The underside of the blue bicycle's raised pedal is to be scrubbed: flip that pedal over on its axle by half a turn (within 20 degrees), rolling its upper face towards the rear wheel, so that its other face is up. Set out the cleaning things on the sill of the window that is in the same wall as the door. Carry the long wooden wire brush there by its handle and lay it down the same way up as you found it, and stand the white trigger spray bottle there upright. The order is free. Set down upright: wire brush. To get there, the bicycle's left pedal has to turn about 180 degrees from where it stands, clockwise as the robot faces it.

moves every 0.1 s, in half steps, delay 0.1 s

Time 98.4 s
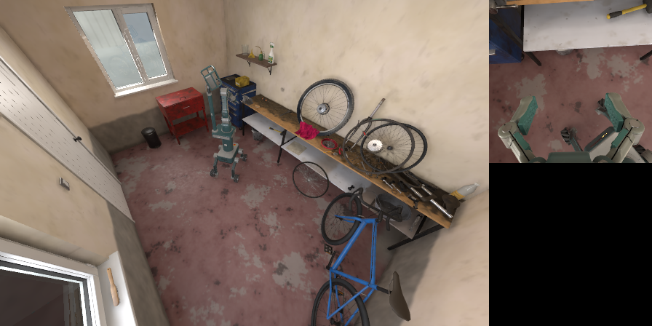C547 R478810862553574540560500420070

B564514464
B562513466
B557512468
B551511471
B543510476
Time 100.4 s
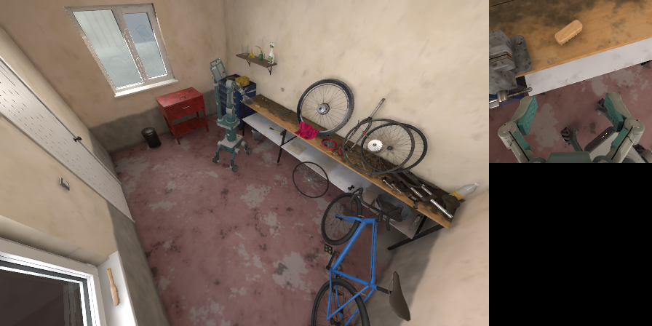C547 R516810909561574527540500408070

B558508466
B562509463
B565509461
B567509460
B567509460
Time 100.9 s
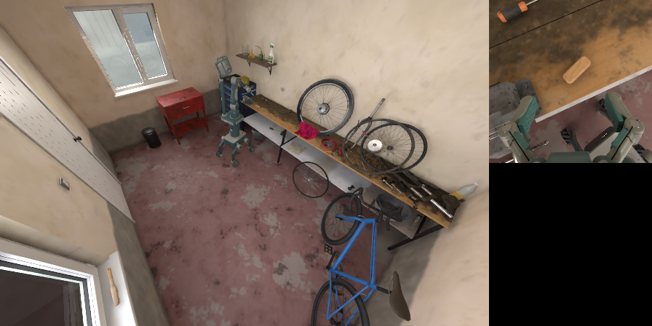C547 R544810930565574517526500403070

B566509460
B562509463
B557509465
B551508469
B545507473
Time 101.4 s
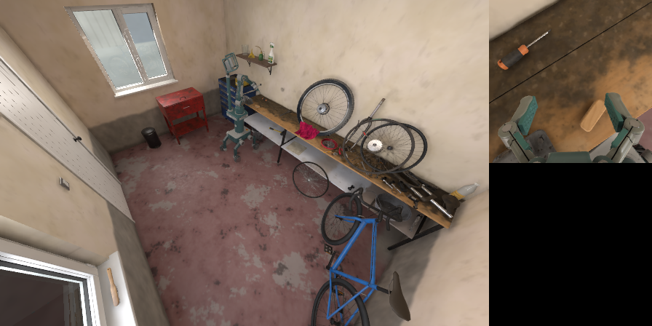C547 R572810945566574509513500401070

B537505478
B528504483
B518503488
B509502494
hold
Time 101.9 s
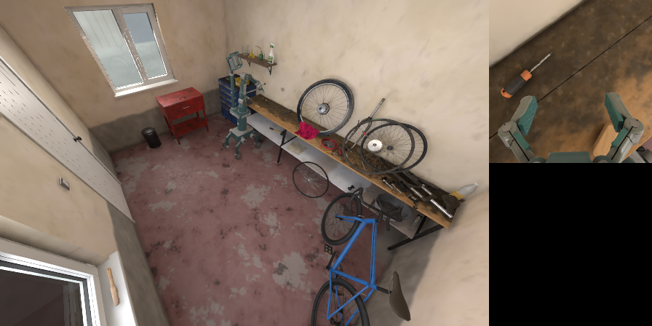C547 R587810951567574504507500400070

hold
hold
hold
R487478500502498493473
R474458502502498486500
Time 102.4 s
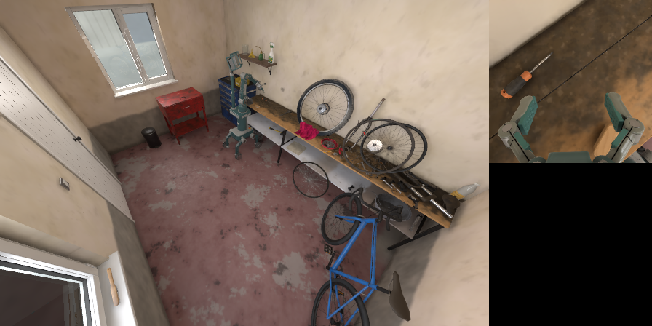C547 R587809951567574505507500400070

R462440506504498479500
R457428509505496476500
R454412509508494474500
R457404512511494474500
R462402513513494473500
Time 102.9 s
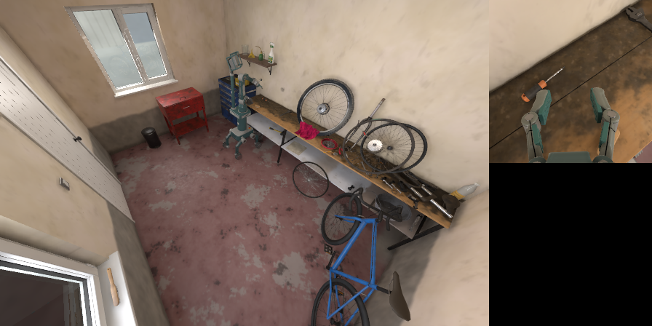C547 R576790954581558511511504401043

R465398513514494475500
R468396514515492476500
R471398514514492475500
R472396513514492475500
R472396513515492476500
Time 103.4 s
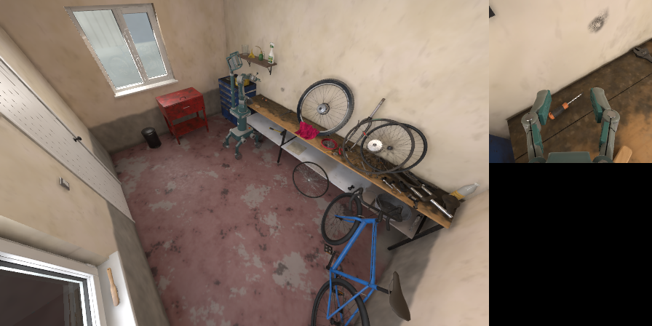C547 R566763958591535523520513403043

R472396513515492476500
R471396514515492476500
R471396514515490476500
R472394513514490475500
R478396514514492475500
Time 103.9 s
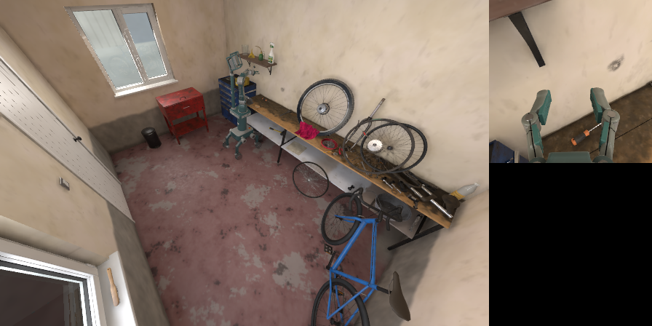C547 R558735962593511534531520407043

R484394519514494475500
R497396522511494474500
R512398523507494475500
R530400527505496476500
R544406529502498476500
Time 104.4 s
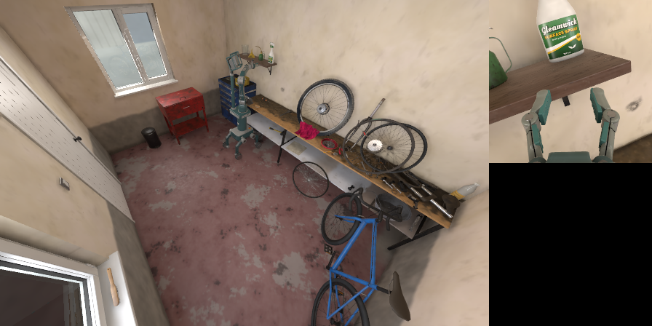C547 R557707967591486539541521411043

R557414530499500478500
R565420531497502480500
R569424533496502481500
R571426532496502481500
R573426531496502481500
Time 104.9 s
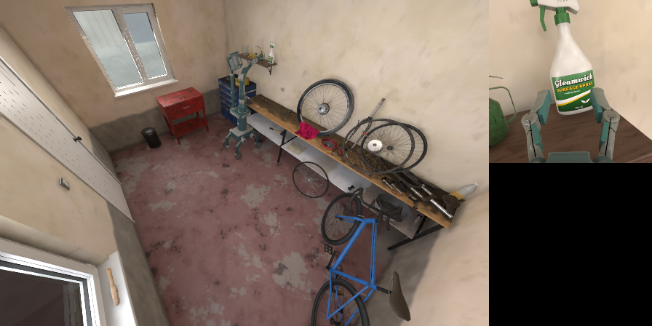C547 R573684977587470538543511411043

R570428530496502481500
R563436525497502482500
R556446521496502485500
R542458516497502490500
R531470512500502493500
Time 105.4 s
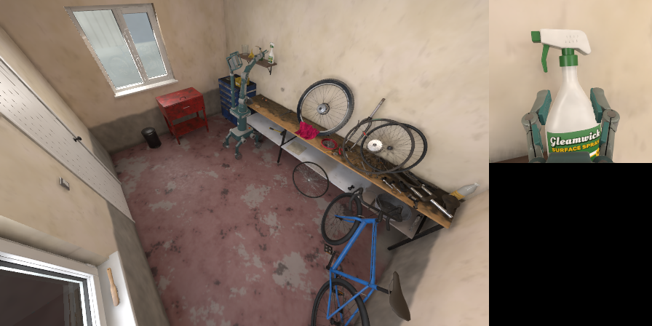C547 R589667984582458538542502409043

R517484502499500496500
R506494498
hold
hold
hold
hold
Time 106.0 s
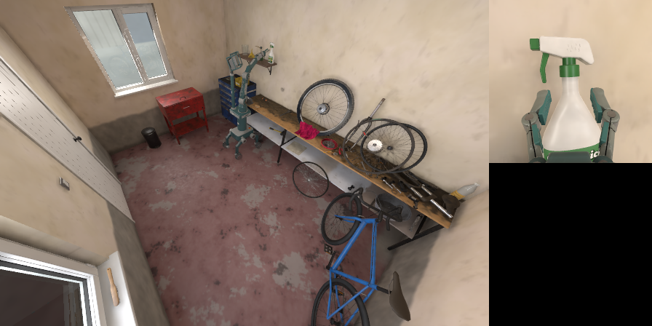C547 R592664986581456538542500409043

R501496494
R501496492
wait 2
R499496496
hold
R508494501500500500496
R523492510
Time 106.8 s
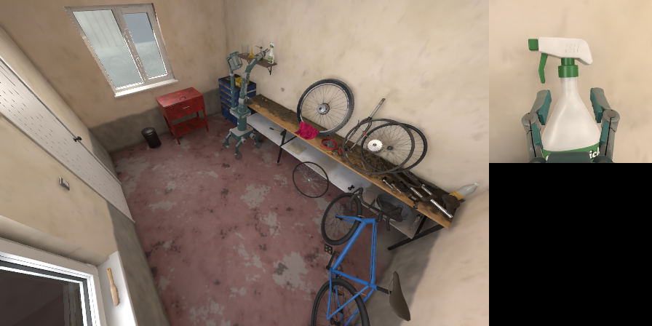C547 R592664985581456538542500409043

R536492518
R542492519
R543494518
R542496516
R538496514
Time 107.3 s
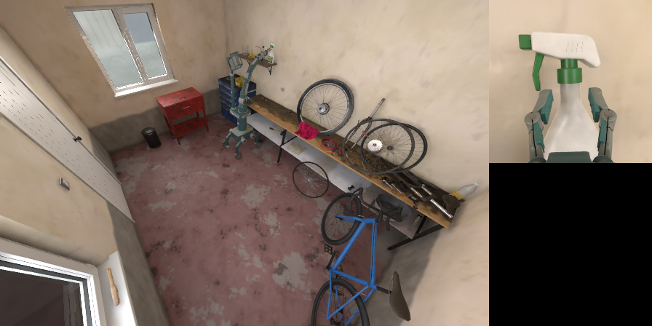C547 R602663991581456538542500409039

R534496512
R525496507
hold
hold
hold
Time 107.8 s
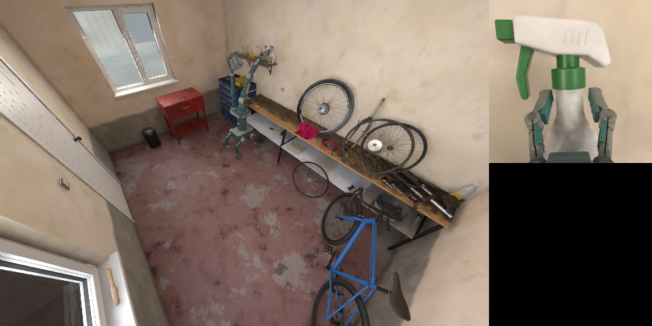C547 R609663994581456538542500409039

R499496496501500502461
hold
hold
hold
hold
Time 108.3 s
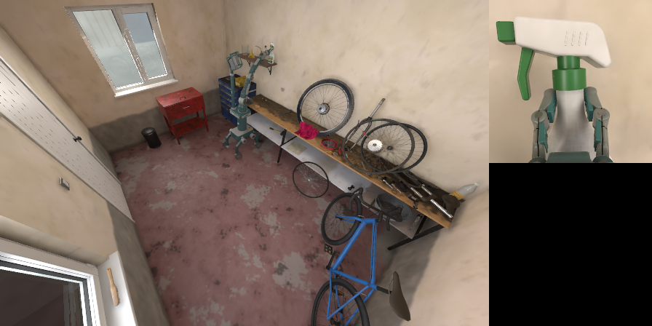C547 R608663994582456538542500409029

hold
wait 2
R492482486
R479468476502502499500
R459456458
R445456446
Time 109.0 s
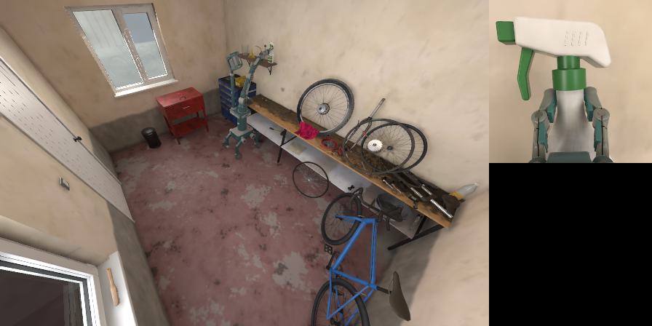C547 R606660991582456537541500409029

R435466433
R430478423500502500500
R450480410500512500500
R479474398500522500500
R519472398500528500500
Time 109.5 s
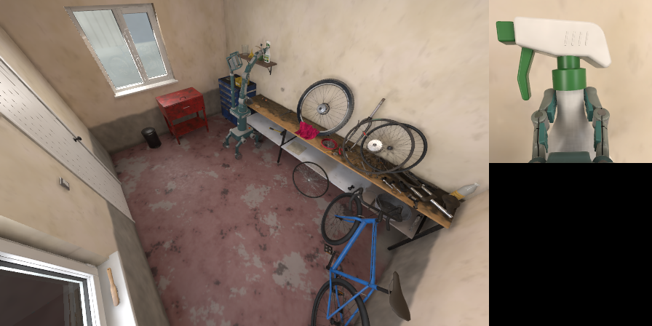C547 R591653972584456532536500407029

R543474401502534499500
R557490405502536499500
R558506404502534499500
R557530413502528499500
R553550421503524500500
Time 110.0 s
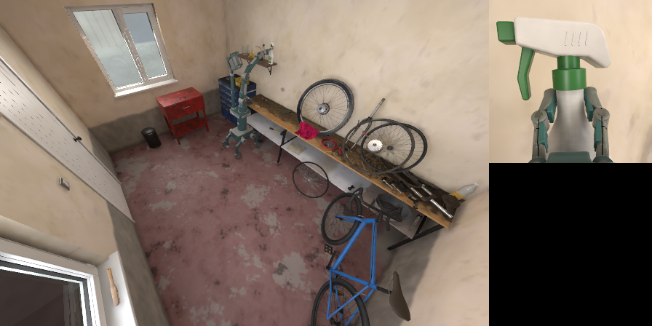C547 R602653946589455506507500400029

R550566430501520502500
R547574435501518502500
R545578439501514502500
R546578441500514500500
R544578442500514500500
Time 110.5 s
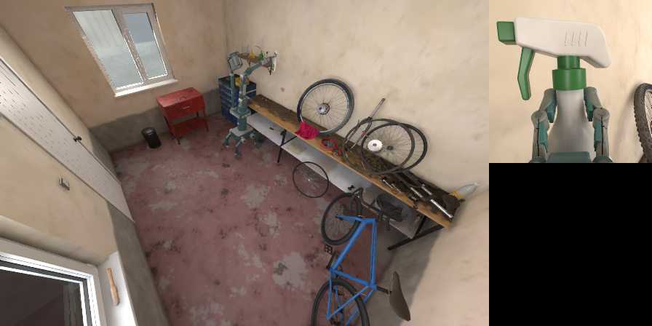C547 R617675928589455491489500401029

R543578443501514502500
R541576442503514500500
R543578441500514500500
R543578443500512500500
R543578443501512502500
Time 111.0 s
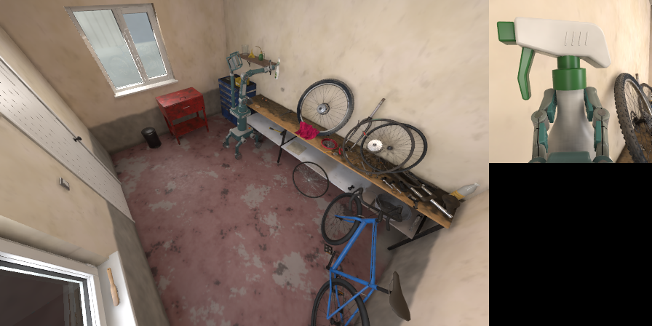C547 R628696914587455481478500402029

R541576445501514502500
R540576443500514500500
R540576443500514500500
R540576443503514500500
R541576445503514500500
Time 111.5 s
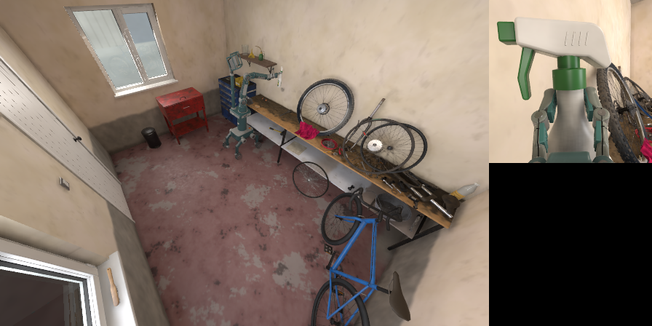C547 R639719899584456470466500406029

R541576445500512500500
R541576445500512500500
R538576444500514500500
R541578445500514500500
R539576446500512500500
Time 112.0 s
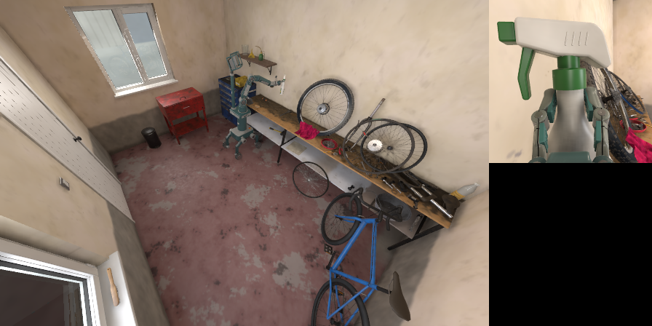C547 R653744883579455459454500411029

R539576446501512502500
R538576444501514502500
R539576446500514500500
R539576446500514500500
R539576446502512499500
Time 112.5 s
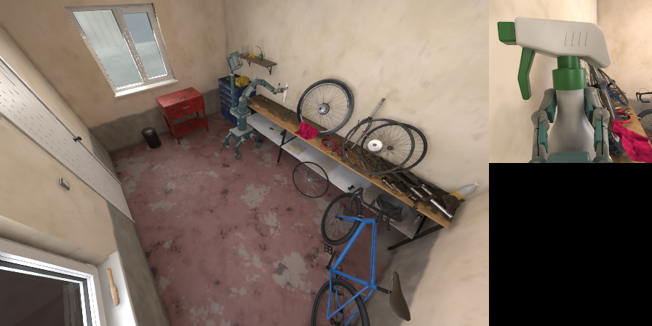C547 R663764870574456450444500417029

R538574447500512500500
R534568452500512500500
R529560459501510502500
R522548466501508502500
R517532475500506500500
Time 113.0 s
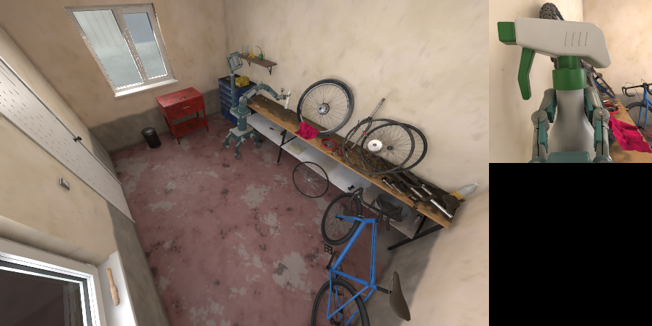C547 R674785856569456442436500423029

R508512487
R499498496
R496492501
hold
hold
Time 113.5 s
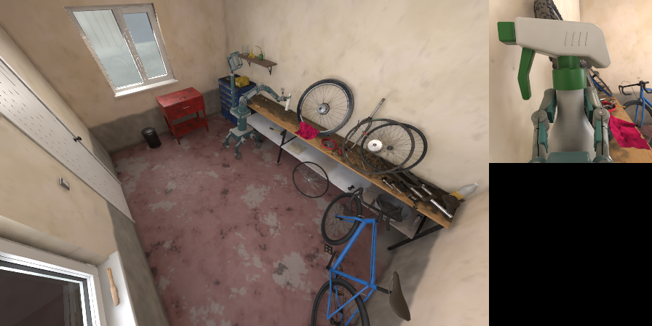C547 R675789854568456441434500425029

hold
R496492501
R495490504
R495490504
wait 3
B497497498
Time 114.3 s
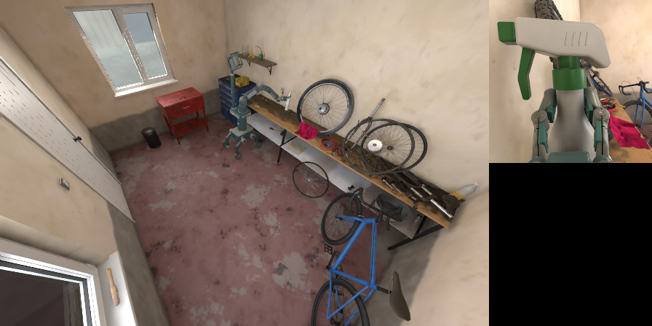C547 R675788855568456441434500425029

B493493495
B488488491
B484484488
B479479485
B474475481
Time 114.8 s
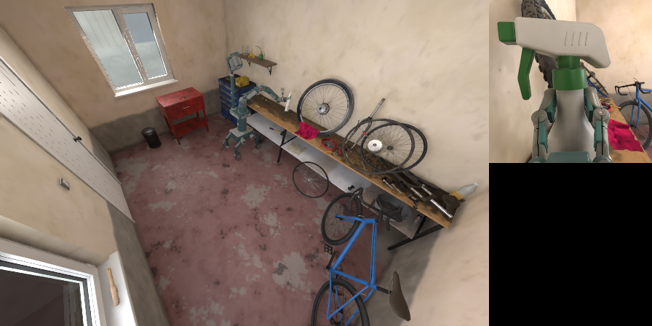C547 R673788844566456439432500426029

B470471478
B466468475
B462465472
B460462470
B457459468
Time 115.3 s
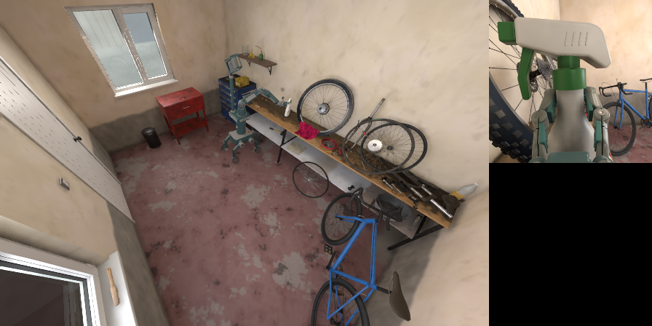C547 R666788805560456433426500433029

B454457467
B451454465
B449452463
B448451461
B448451461
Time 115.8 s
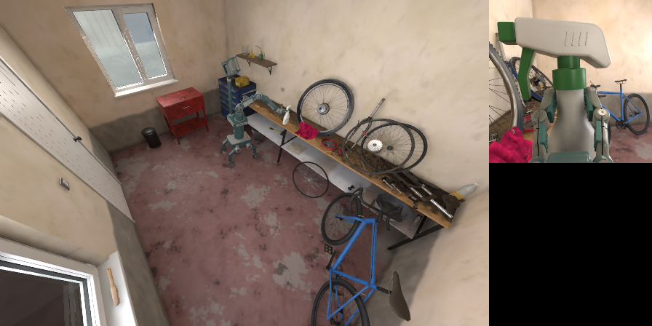C547 R646788741550456425417500444029

B448451461
B447452462
B447452462
B449452462
B451454464
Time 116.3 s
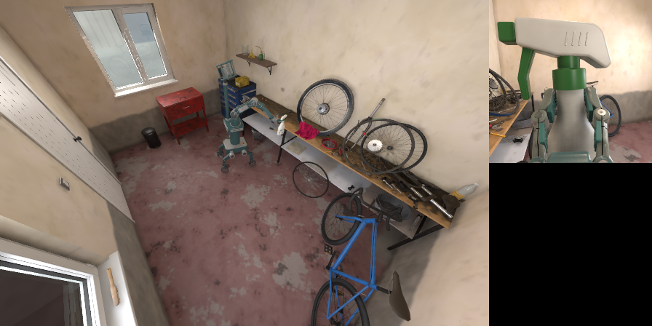C547 R620788687540456419410500455029

B453456466
B455458467
B458460469
B462463471
B465466474
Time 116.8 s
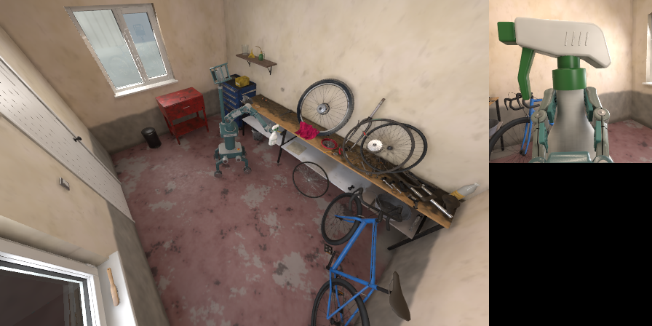C547 R588788637529456415405500467029

B469470477
B472474479
B477478482
B482482486
B487486490
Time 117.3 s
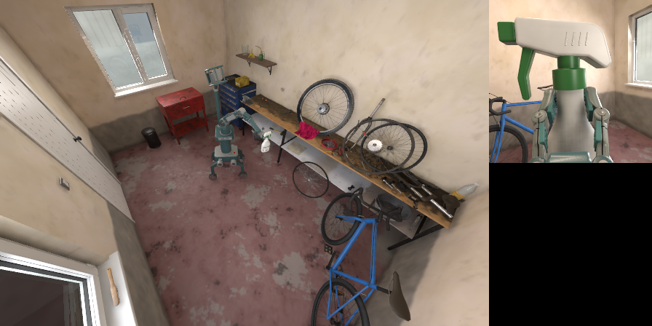C547 R562788605521456413403500476029

B491491494
B496496497
B499498498
B501496498
B501492497
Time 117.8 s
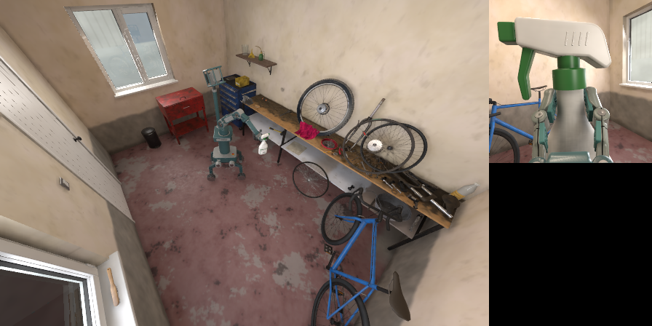C547 R557788600520456412402500478029

B502487496
B502482494
B502478492
B503475490
B504472489
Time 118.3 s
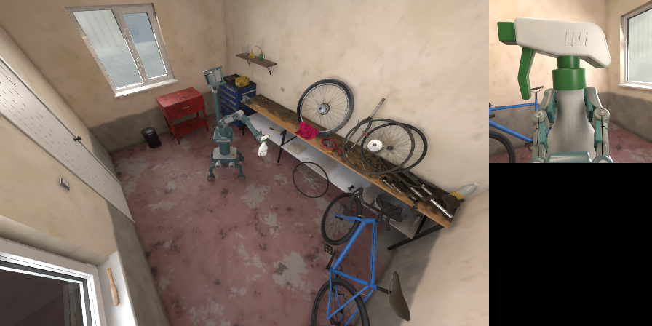C547 R556788590518456412402500480029

B504469488
B504465486
B505461485
B505458484
B505455482
